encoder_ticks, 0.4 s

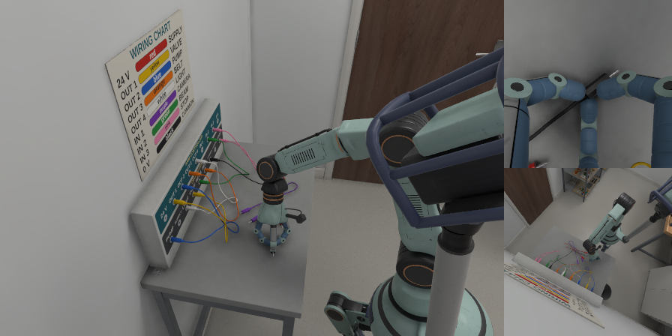R joints -1 4 112 23 63 -68, 365 92 2, -16 35 -92, 58 79 20, 12, tips 0 -12 131, 16 9 129, -9 7 132. Torso joints 89. Base. Camera 131 664 829, 35 -68 -64, -89 -45 -2
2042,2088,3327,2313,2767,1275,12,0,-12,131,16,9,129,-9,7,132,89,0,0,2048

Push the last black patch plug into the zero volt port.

2037,2064,3309,2305,2804,1293,0,0,-8,129,15,8,131,-5,2,128,89,0,0,2048
